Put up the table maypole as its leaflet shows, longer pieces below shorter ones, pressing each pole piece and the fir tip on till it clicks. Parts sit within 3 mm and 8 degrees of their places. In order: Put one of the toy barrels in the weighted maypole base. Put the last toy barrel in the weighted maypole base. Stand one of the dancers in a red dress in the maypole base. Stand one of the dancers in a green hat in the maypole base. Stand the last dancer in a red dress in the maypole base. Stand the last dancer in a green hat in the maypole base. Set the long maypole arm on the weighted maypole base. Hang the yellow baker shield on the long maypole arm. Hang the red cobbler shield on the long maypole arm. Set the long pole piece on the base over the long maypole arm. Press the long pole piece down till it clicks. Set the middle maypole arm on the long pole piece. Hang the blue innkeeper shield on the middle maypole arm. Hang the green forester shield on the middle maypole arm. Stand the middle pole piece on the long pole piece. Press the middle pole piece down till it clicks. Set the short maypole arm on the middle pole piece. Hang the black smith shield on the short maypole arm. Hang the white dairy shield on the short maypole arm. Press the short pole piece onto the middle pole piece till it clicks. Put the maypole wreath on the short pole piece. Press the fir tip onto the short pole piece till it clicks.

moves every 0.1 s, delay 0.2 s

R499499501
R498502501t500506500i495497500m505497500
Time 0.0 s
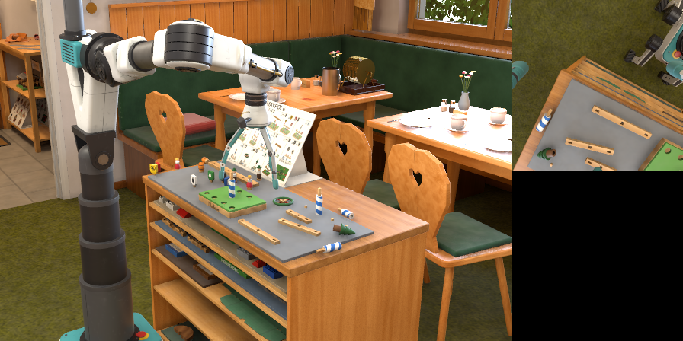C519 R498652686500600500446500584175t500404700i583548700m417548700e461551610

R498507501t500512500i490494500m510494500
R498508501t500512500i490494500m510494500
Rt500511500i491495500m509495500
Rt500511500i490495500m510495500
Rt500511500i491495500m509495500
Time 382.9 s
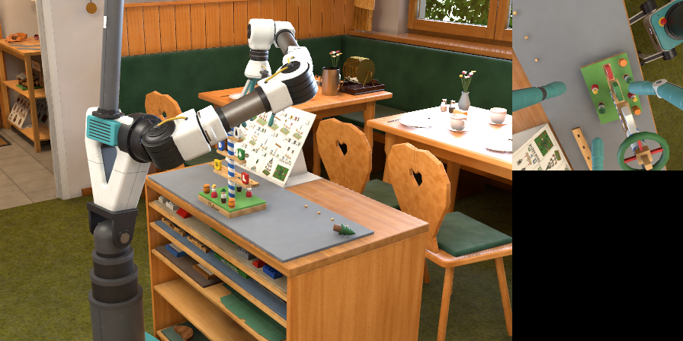C519 R502640773494600501401493515084t500451699i542524700m458524699e526592686

R555543460504463503500e511537452
R554544460504463503500
R554544461505463503500
R554545461505464503500
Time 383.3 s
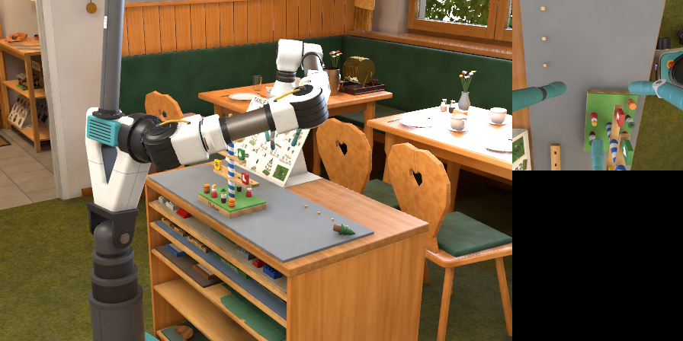C519 R520655760489599501404490474084t500451699i542524700m458524699e531604671

R554545461506464503500
R553546461506464503500
R553547461507464502500e498523474
R552548462507464502500e497519478
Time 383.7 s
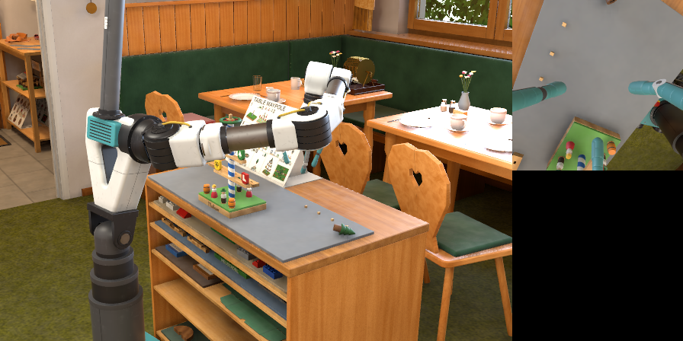C519 R538670747484599502423488438084t500451699i542524700m458524699e531615659

R552549462508464502500
R549550463508464502500
R545550466508466502500
R535545472507471501500
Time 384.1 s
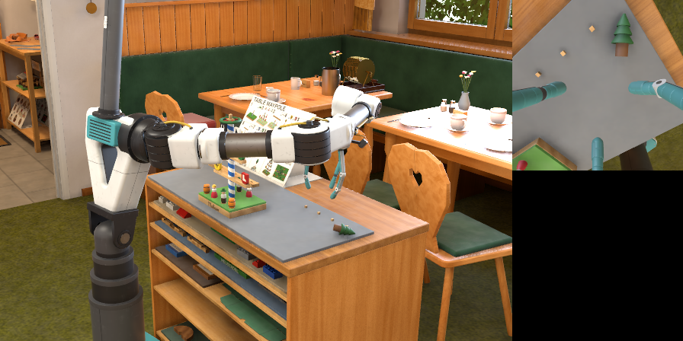C519 R555686735479598503454493411084t500451699i542524700m458524699e530621653

R523538480505478501500
R511528488504485500500
R504516495
R500506498
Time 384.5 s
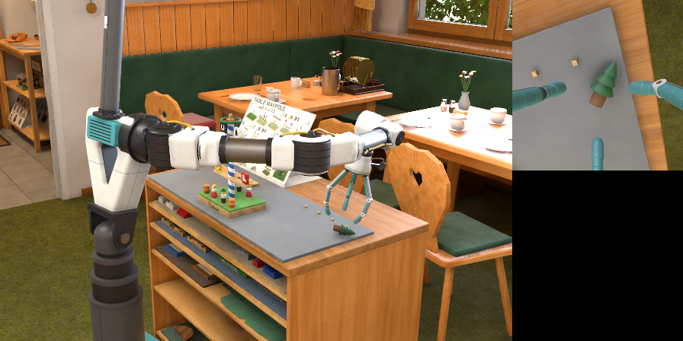C519 R567701726476597503484499401084t500451699i542524700m458524699e530626652

hold
hold
hold
hold
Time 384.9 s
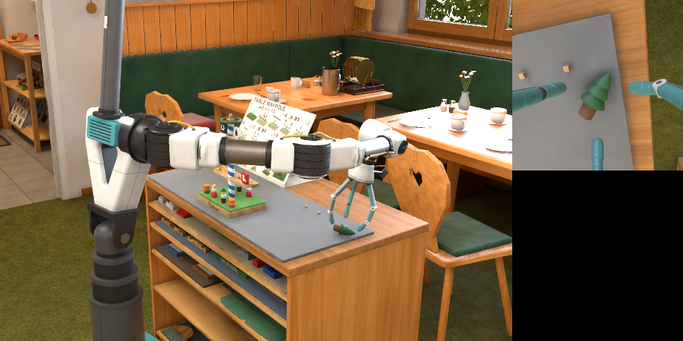C519 R567704725476597503488500401084t500451699i542524700m458524699e530627652

hold
R499497500
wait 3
R496507501500499501500t500502500i498499500m502499500
R494516501500499502500t500508500i493496500m507496500
R493521501500499502500t500512500i490494500m510494500
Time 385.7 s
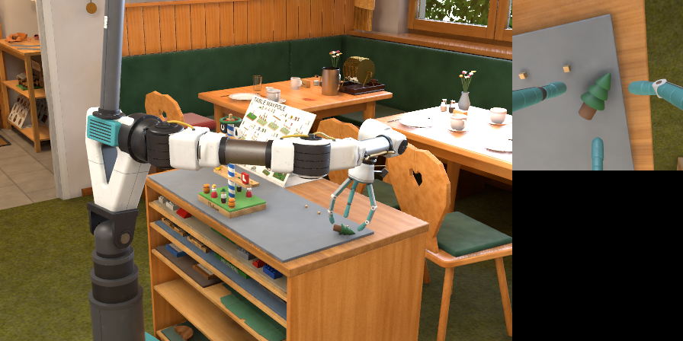C519 R568703725476597503488500401084t500451699i542524700m458524699e530627652

R493519501t500512500i490494500m510494500
R494512501t500502500i496498500m503498500
Rt500506499i491495498m509495498
R498501500t500503500i497498500m503498500
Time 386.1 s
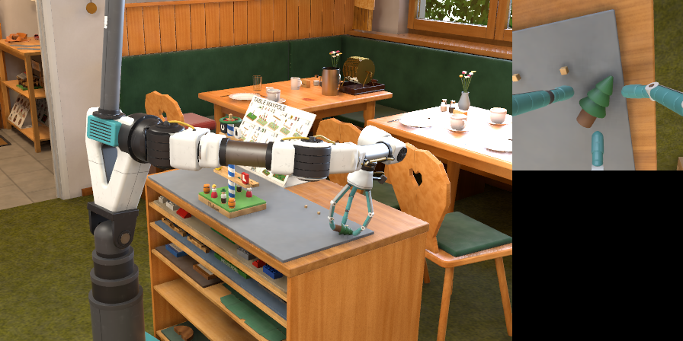C519 R566710726474596503489500401059t500464699i531518700m469518700e531629652

Rt500504500i496498500m504498500
Rt500500501i502501501m499501501
hold
Rt500504500i496498500m504498500
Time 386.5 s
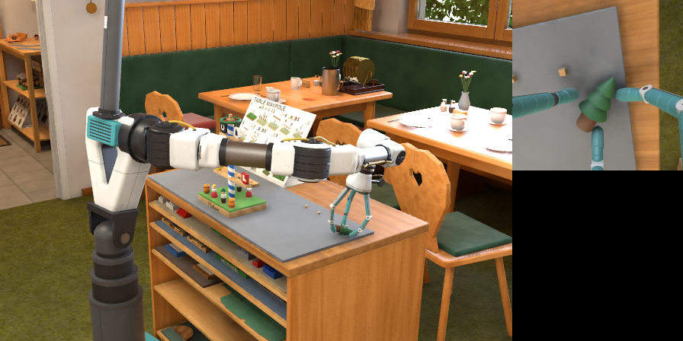C519 R565711726474596503489500401050t500468699i527515699m473516699e531629652

Rt500510500i490494500m509495500
Rt500512500i490494500m510494500
Rt500506500i496498500m504497500
Rt500503499i496498499m504497499
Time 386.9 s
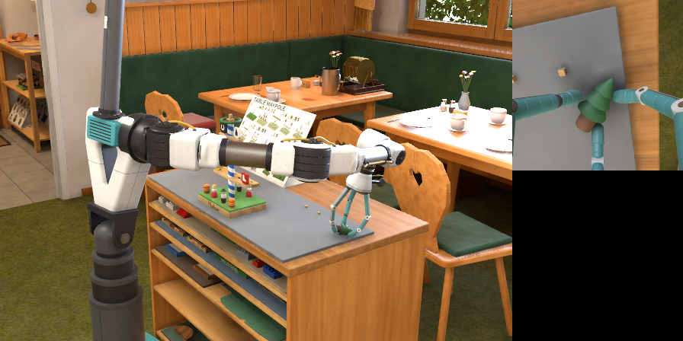C519 R566711726474596503489500401034t500476700i519511699m480512699e531629652

Rt500505497i493496497m507495497
Ri493495497
Rt500508498i493495498m508494498
Rt500509499i495495499m505495499
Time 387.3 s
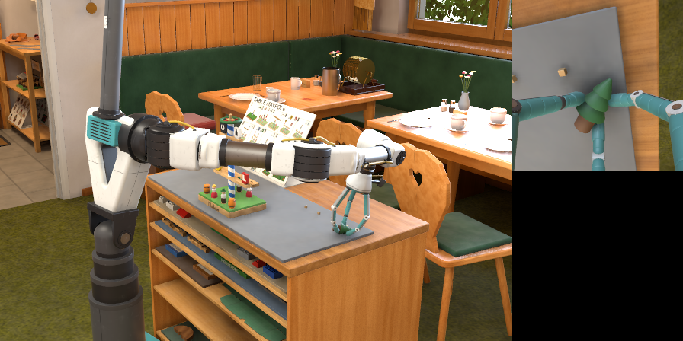C519 R566711726474596503489500401027t500477698i515510698m485511698e531629652

Ri495495499
Ri495494498m504494498
Ri495493498m505494498
R498497500
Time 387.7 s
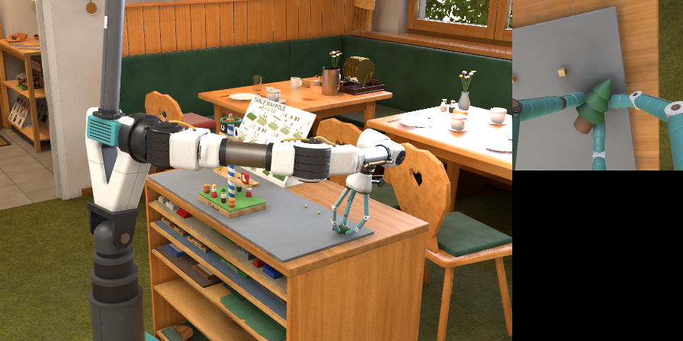C519 R566711726474596503489500401026t500478699i515510698m485511699e531629652

R498489500500501500500
R496481502500504500500
R487476512500516499500
R476478523500529498500m504493498
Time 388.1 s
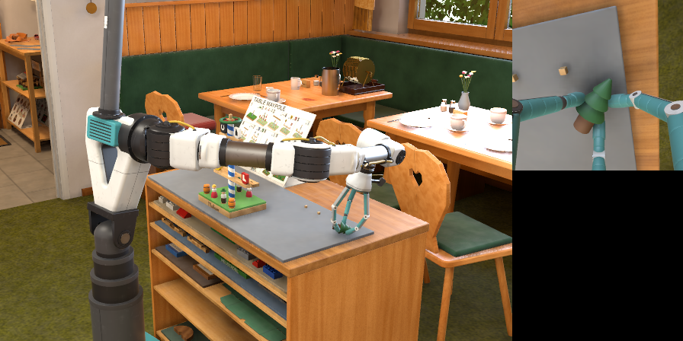C519 R565709726474596503488500401026t500477699i515510698m485511698e530629652

R465484534500541498500e497495488
R459492539500548500500e497496489
R459501540501549501500
R462509537502546502500
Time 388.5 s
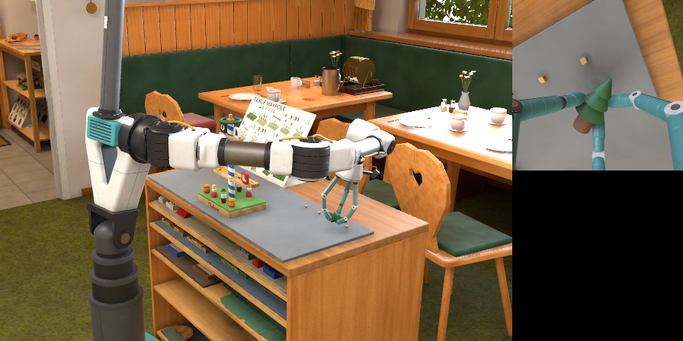C519 R557704736479597512451500413026t500477699i515510698m485510698e529627648

R472515526502536503500
R482518516502525503500i496493498m504493498
R491515507501514502500
R496511503501507501500
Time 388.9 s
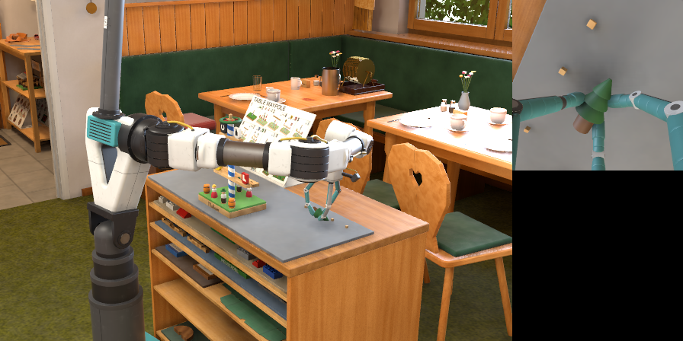C519 R547708746484596522419500442026t500477699i515510698m485510698e529628646

hold
hold
Rt500509497i496493498m503494498
hold
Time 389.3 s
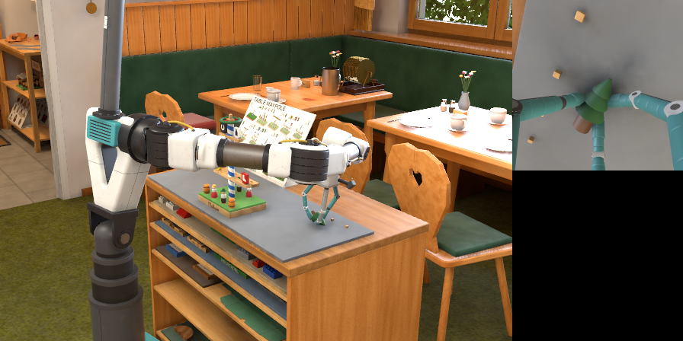C519 R547711747485596524415500447026t500477699i515509698m485510698e529629646

hold
Rt500505499i498496499m501497499
Rt500500501i499500500m500500501
Rt500499500i501501500m499500500
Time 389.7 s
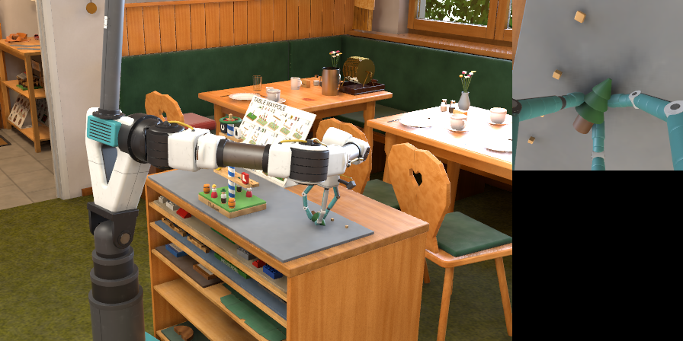C519 R547711747485596524415500447026t500477699i515509698m485510698e529629646

Rt500499500i502501500m499501500
Rt500498500i503501500m498501500
Rt500498500i503501500m497501500
Rt500491500i510505501m490505501
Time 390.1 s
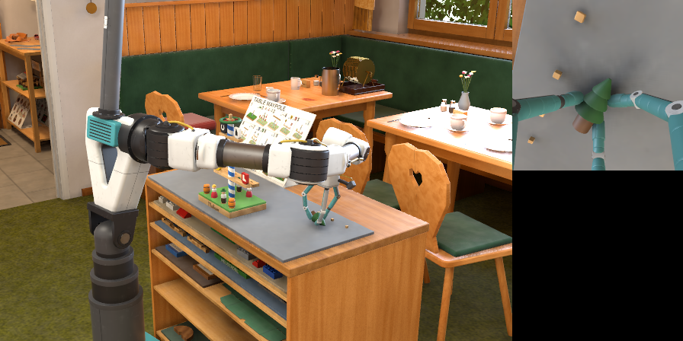C519 R547711747485596524415500447031t500474700i516511699m484511699e529629646

Rt500493500i510505501m490505501
Rt500497500
hold
Rt500501500
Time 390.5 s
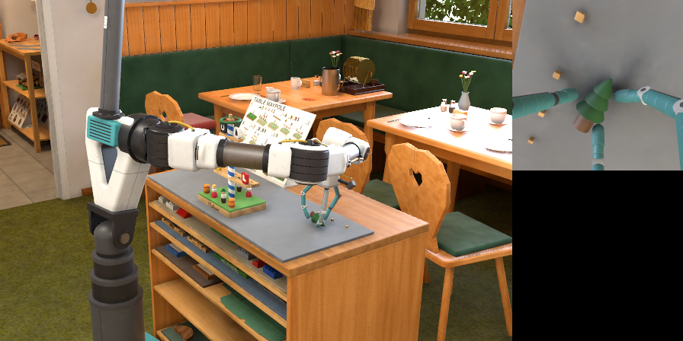C519 R547711747485596524415500447050t500467700i527516700m474516700e529629646

Ri501500500m499500500
hold
hold
R500489497t500499500i501501500m499501500
R501479495501499499500
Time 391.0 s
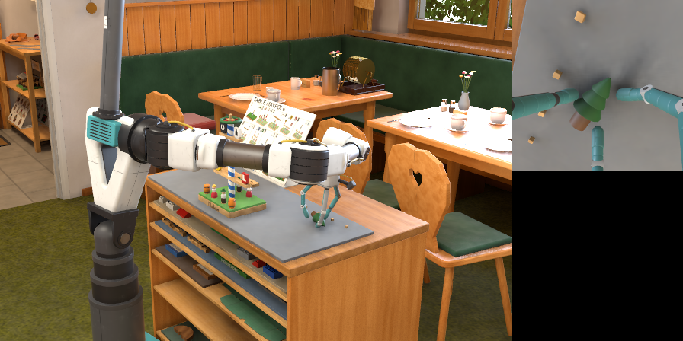C519 R547711747485596524415500447051t500468700i528516700m472516700e529629646

R503472493504492499500
R503473492509483499500m499500500
R503480493515472498500
R503488494521463496500
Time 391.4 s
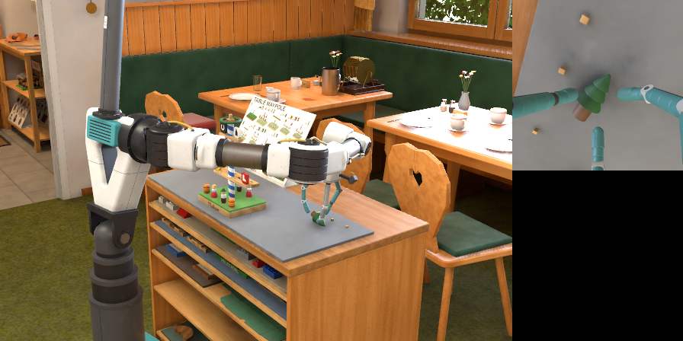C519 R548704745484595526420503441053t500467700i528517700m472517700e528628643

R502494495525459493500
R503497496528457491500
R503498496529458489500
R504499496530459487500
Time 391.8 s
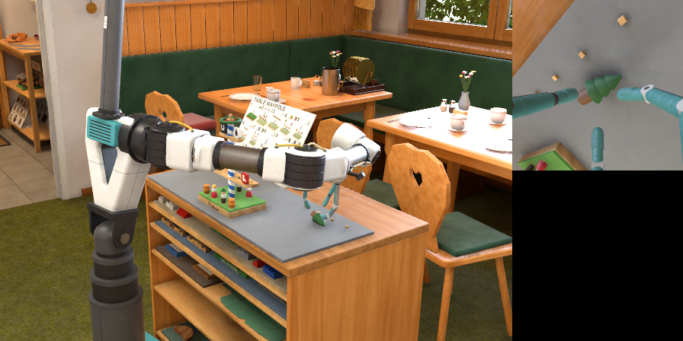C519 R548701745474588540452525416053t500467700i528517700m471517700e525630636

R504499496532461485500
R504501496533462484500e494508490
R504502497533466483500
R503503498531470483500
